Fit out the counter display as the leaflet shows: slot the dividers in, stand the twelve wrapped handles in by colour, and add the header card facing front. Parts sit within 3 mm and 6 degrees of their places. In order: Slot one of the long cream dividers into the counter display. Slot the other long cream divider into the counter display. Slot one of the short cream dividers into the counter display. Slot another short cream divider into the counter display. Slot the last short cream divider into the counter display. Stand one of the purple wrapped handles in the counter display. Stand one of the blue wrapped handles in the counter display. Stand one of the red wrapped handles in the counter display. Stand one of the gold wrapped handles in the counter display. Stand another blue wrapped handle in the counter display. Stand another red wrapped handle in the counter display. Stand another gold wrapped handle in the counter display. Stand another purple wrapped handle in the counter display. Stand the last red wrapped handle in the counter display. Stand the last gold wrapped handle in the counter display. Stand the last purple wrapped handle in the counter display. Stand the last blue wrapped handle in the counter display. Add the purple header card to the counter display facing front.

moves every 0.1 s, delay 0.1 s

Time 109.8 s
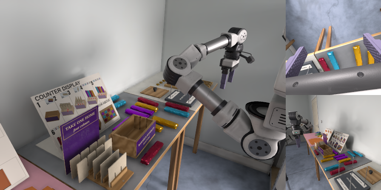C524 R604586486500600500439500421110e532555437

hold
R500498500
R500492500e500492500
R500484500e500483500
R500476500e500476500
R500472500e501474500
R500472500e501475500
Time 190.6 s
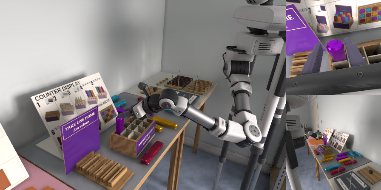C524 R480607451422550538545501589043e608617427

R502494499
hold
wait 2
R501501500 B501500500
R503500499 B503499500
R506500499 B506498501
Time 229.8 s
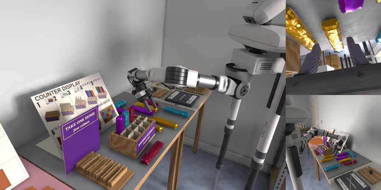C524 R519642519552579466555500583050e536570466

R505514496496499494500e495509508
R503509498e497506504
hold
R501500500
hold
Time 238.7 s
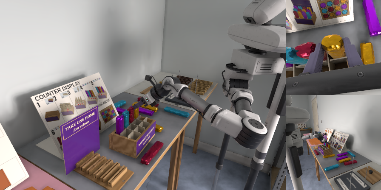C524 R493618486433566533545502589038e598602407

R500500500
R500501500
R500503500
R500504500500500500510
R500502500500500500506
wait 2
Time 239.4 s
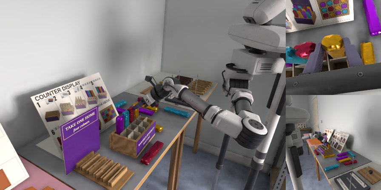C524 R493619486432566533545502589038e598603408

hold
hold
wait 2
R504487498
R507475497499500500507
R508471500497501500500
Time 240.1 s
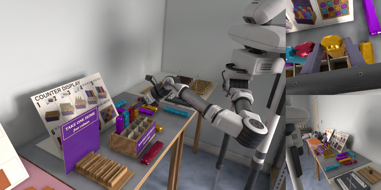C524 R495614485433566532545503589044e599600407

R504479507494503500500
R499490516490506499500
R496500523486509499500
R495506527484511498500
R495508527483512497500
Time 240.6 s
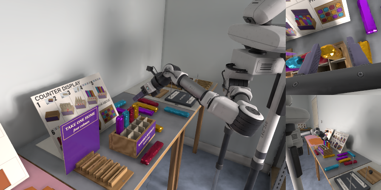C524 R495610493437573527555518581051e589588410

R495507527484512496500
R495507526484512496500
R496507526484512497500
R496507526484511497500
R496507526484511496500
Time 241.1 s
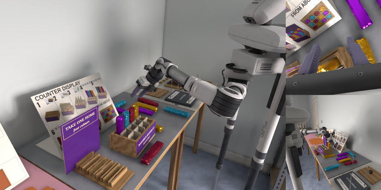C524 R493614507446582517572535560051e572575420

R495507526484512496500
R495507525484512496500
R495507525484512497500
R495506525484512497500
R495507525484512497500
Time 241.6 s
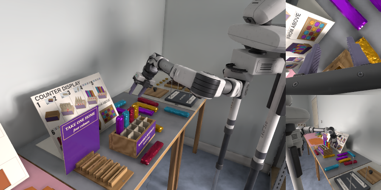C524 R490617519453588503584544533051e556565435

R495506525484511496500
R495506525484511496500
R495505526484512497500e473503538
R494506526484512497500e474509537
R494507526485512496500e477505540
